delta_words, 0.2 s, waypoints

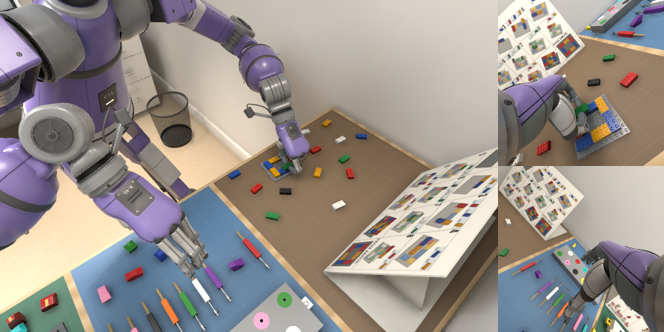R -140 430 231, 0 100 0, 85 0 -52, 96, tips 15 -12 123, 21 106 124, 4 106 125, -13 107 122. L 93 644 564, 1 100 0, -51 1 86, 4, tips 18 -32 107, 19 -59 108, 6 -44 63, -10 -42 56. Base. Camera 655, -3 75 67, 100 4 0

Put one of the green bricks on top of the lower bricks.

R right 0 L up 4 tipaway 0 close 4t500494496i501509496m500500500r500500500 B500500500
